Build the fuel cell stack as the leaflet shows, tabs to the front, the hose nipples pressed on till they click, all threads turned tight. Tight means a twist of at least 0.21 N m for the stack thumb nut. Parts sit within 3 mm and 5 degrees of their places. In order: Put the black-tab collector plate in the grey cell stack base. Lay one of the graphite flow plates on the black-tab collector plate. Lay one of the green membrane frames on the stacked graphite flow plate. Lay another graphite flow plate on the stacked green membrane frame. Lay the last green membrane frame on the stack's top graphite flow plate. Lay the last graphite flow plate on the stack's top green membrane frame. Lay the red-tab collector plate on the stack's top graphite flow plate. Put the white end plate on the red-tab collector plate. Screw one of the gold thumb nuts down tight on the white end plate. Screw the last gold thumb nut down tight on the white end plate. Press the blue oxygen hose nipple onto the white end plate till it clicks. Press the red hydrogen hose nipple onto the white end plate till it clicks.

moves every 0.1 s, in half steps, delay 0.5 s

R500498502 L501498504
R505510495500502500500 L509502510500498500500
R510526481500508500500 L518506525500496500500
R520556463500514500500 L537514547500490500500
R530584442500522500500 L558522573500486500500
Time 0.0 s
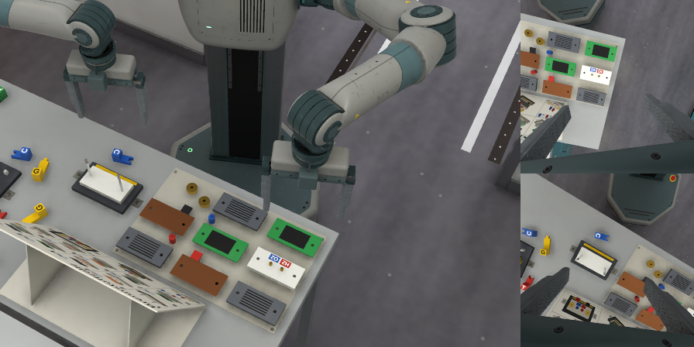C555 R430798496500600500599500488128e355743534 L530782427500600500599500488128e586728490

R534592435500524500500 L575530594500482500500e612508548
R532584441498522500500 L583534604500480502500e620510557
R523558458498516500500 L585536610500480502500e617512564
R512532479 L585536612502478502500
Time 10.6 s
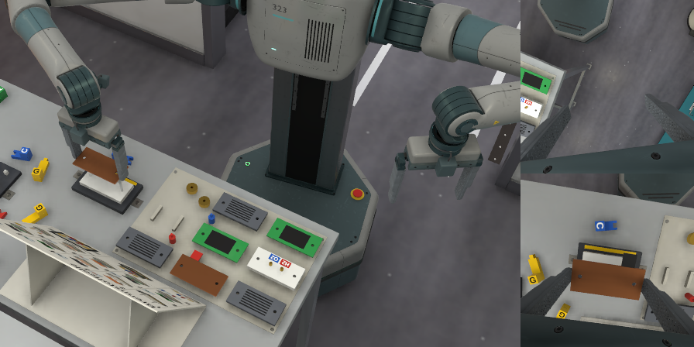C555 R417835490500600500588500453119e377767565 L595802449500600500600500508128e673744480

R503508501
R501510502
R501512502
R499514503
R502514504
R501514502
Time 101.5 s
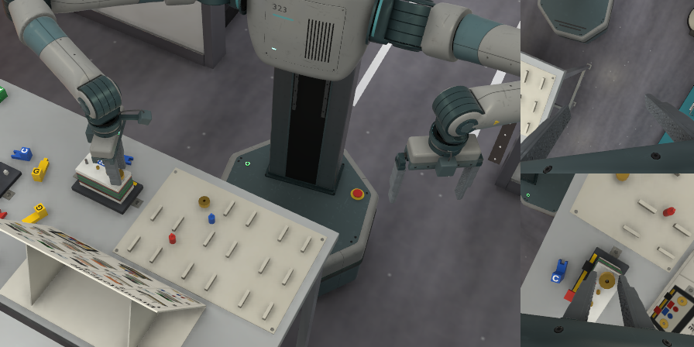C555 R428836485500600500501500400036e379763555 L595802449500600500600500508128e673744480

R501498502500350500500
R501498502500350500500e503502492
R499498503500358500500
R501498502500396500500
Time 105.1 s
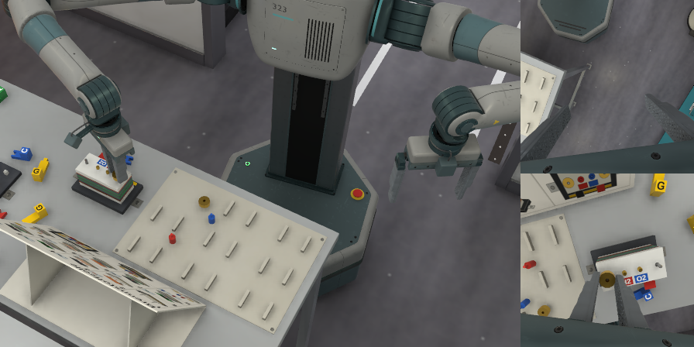C555 R428836485500600500445500583026e380761555 L595802449500600500600500508128e673744480

R500498500500554500500e501494497
R500498500500580500500
R501498502500602500500
R501498502500588500500
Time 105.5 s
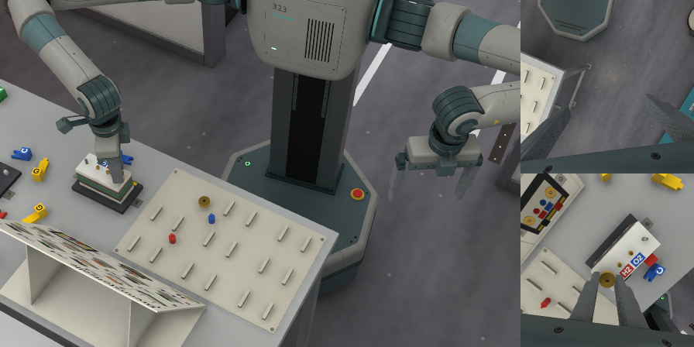C555 R428836485500600500493500600026e380761555 L595802449500600500600500508128e673744480

R501498502500554500500
hold
hold
R501498502500502500500
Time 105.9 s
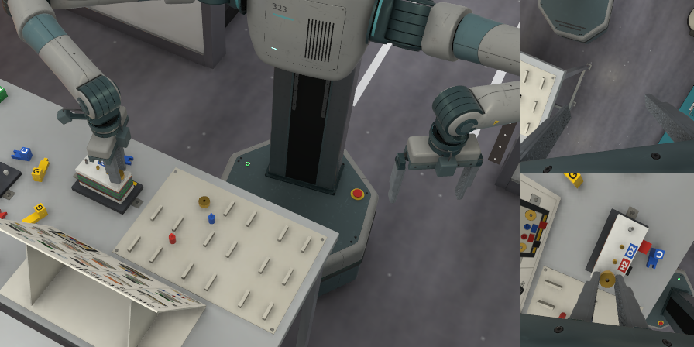C555 R428836485500600500527500596026e380760555 L595802449500600500600500508128e673744480

hold
hold
R501498502500454500510
R501498502500410500500e501498497
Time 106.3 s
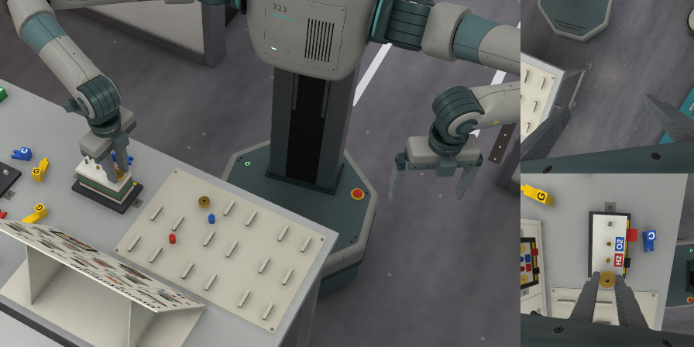C555 R428836485500600500556500583026e380760555 L595802449500600500600500508128e673744480

R501498502500370500500
R501498502500356500500
R501498502500352500500e499504498
R499498503498350501500
R499498503498350501500
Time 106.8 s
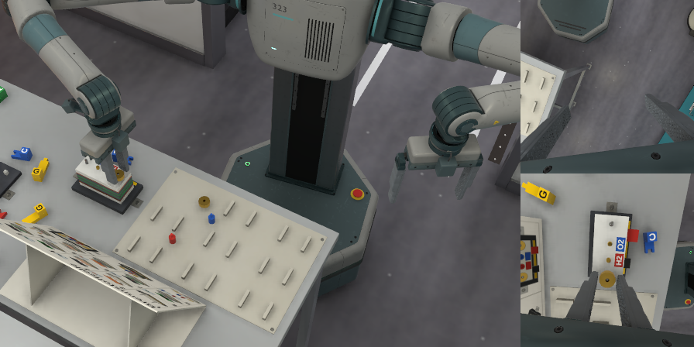C555 R428836485500600500547500588036e380760555 L595802449500600500600500508128e673744480

R501498502500350500500e499504498
R501500502500350500500
R501500502500350500500
R501500502500350500500e502502495
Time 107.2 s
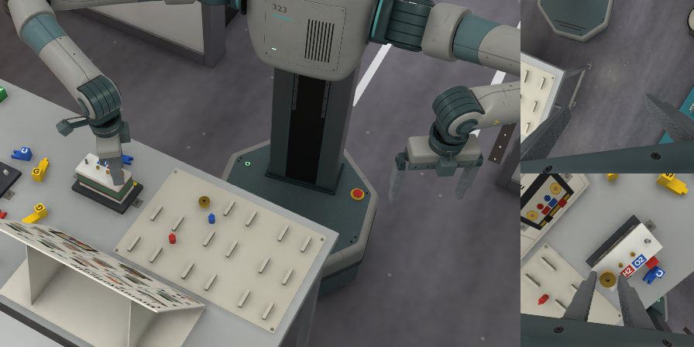C555 R428836485500600500473500596036e380761554 L595802449500600500600500508128e673744480

R501498502500350500500
R501498502500350500500
R501498502500350500500e499506498
R499498503500350500500
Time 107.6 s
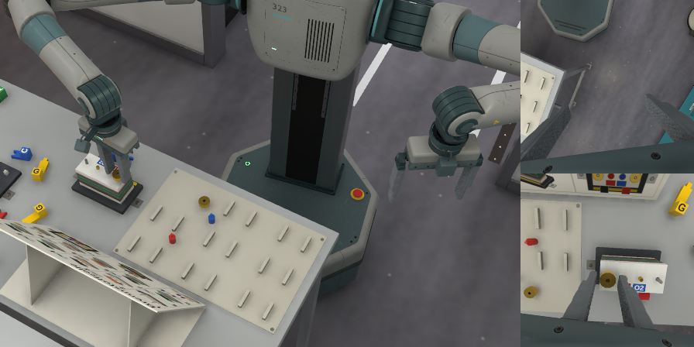C555 R428836485500600500411500546036e380761555 L595802449500600500600500508128e673744480

R499498503500350500500e501500497
R499498503500350500500
R501498502500348500500
R501498502500348500500
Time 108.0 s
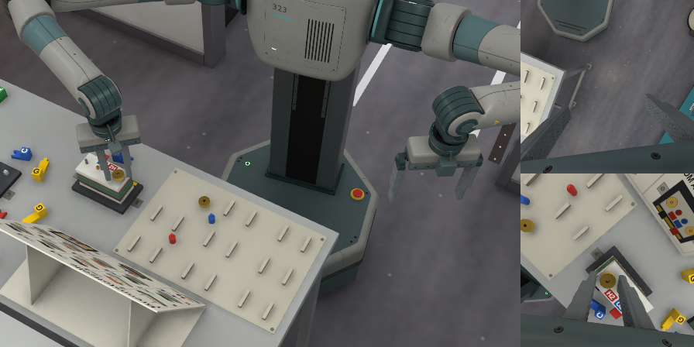C555 R428836485500600500410500457036e380762555 L595802449500600500600500508128e673744480

R501500502500350500500e502502495
R501500502500350500500
R501498502500350500500
R501498502500350500500
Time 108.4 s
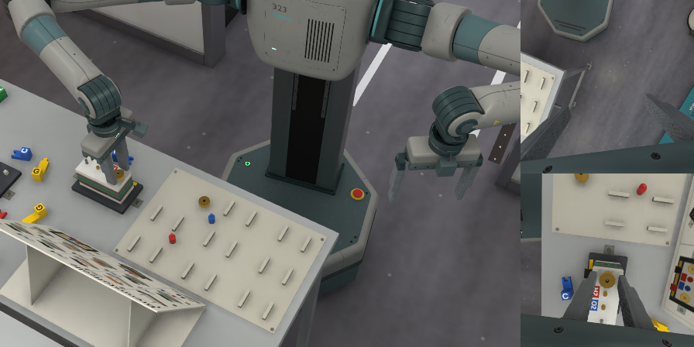C555 R428836485500600500470500405036e380763555 L595802449500600500600500508128e673744480

R501498502500350500500e502500495
R501498502500350500500
R501498502500350500500
R499498503500350500500
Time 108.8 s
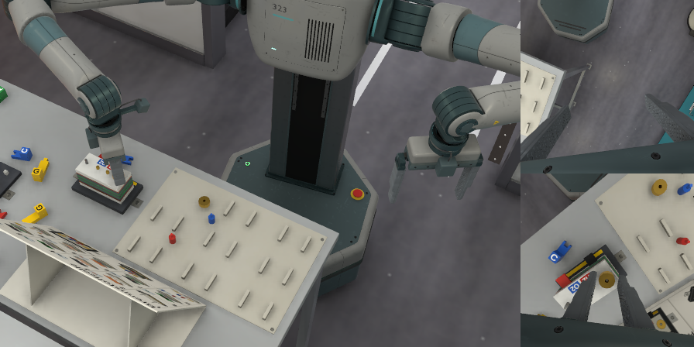C555 R428836485500600500540500408036e379763555 L595802449500600500600500508128e673744480

R499498503500356500500e502502495
R499498503500394500500
R501498502498438501480
hold
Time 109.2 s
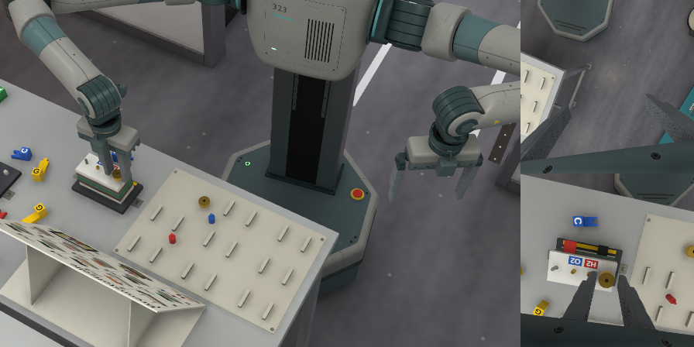C555 R428836485500600500594500467036e379764555 L595802449500600500600500508128e673744480

R501498502500502500500
R501500502500546500500
R501500502500590500500
R501500502500626500500
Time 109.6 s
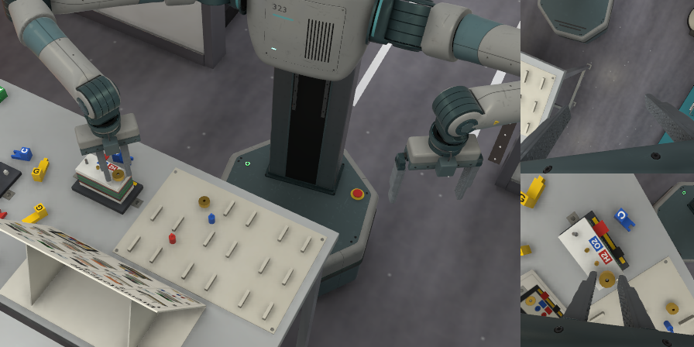C555 R428836485500600500593500537036e379764555 L595802449500600500600500508128e673744480

R501500502500642500500e502498495
R501500502500648500500
R501500502500650500500
R501500502500650500500e501494497
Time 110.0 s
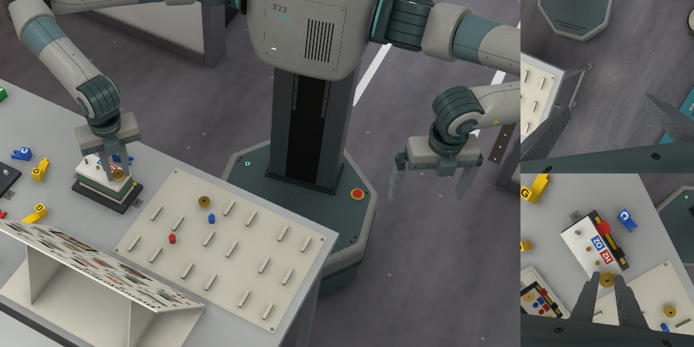C555 R428836485500600500595500532026e379764555 L595802449500600500600500508128e673744480

R503500501500650500500
R503500501500650500500
R503500501500650500500e502494495
R503500501500650500500
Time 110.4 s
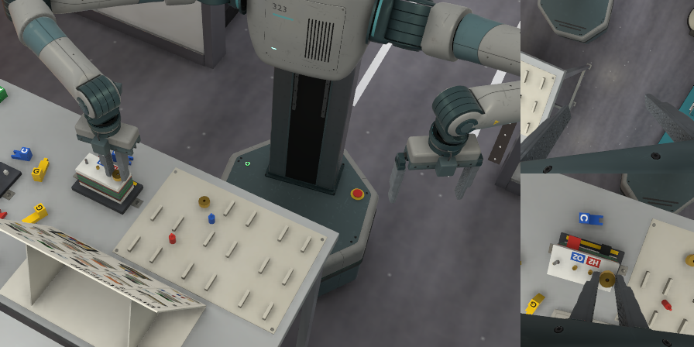C555 R428836485500600500591500458026e379764555 L595802449500600500600500508128e673744480

R503500501500650500500
R503500501499650498500e500496500
R503500501499650498500
R503500501499652498500
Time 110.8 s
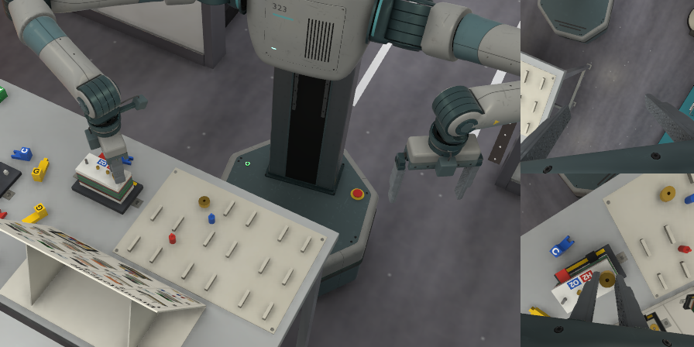C555 R428836485500600500531500405026e379764555 L595802449500600500600500508128e673744480

R503500501499652498500e500496500
R503500501499650498500
R502500499499650498500
R502500499499650498500
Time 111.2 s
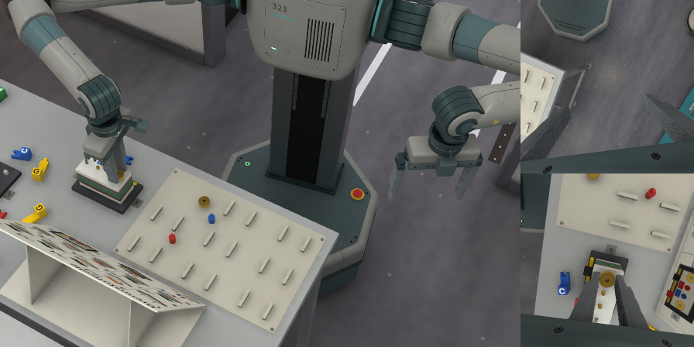C555 R428836485499600500443500418026e380762555 L595802449500600500600500508128e673744480

R502500499500650500500e502496495
R502500499500650500500
R502500499500650500500
R502500499498652501500e501494497
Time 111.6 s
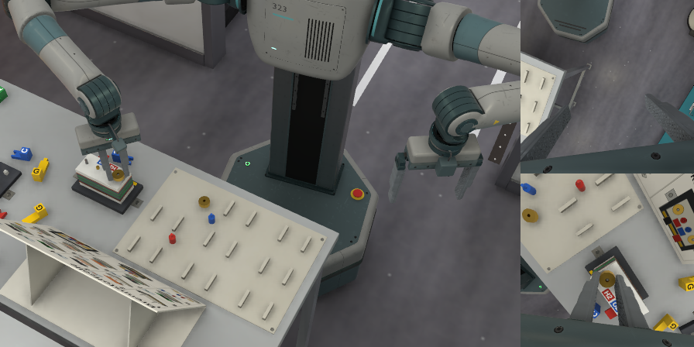C555 R428836485500600500403500475026e380762555 L595802449500600500600500508128e673744480

R500500500498652501500
R500500500498650501500
R500500500500650500500e500494500
R500500500500650500500
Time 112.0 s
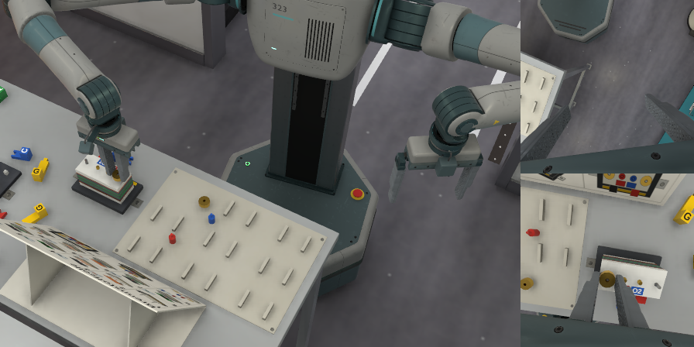C555 R428836485500600500422500562026e380762555 L595802449500600500600500508128e673744480

R500500500500644500500
R501500502500606500500
hold
hold
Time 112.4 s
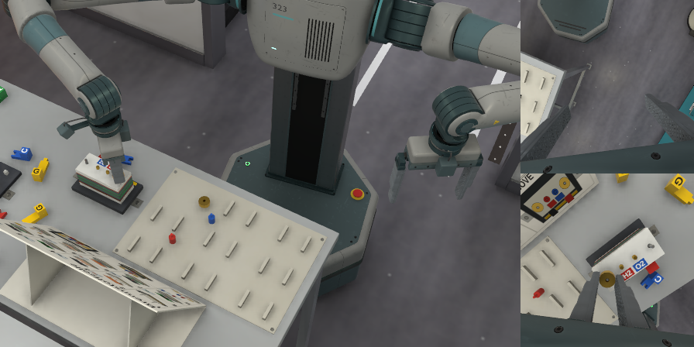C555 R428836485500600500482500598026e380761555 L595802449500600500600500508128e673744480

hold
hold
hold
R501498502500454500510e502498495
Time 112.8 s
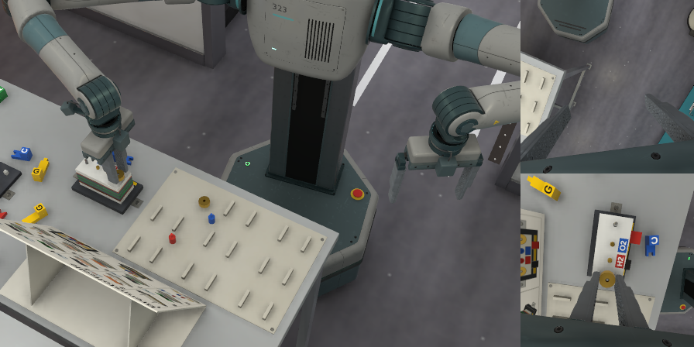C555 R428836485500600500551500586026e380760555 L595802449500600500600500508128e673744480

R501498502500410500500
R500498500498370501500
R500498500498356501500e501500497
R499498503500352500500
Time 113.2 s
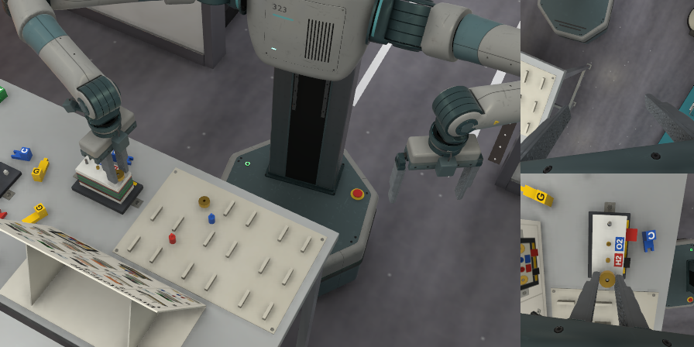C555 R428836485500600500556500583026e380760555 L595802449500600500600500508128e673744480

R499498503500350500500
R501498502500350500500
R501500502500350500500e499506498
R501500502500350500500
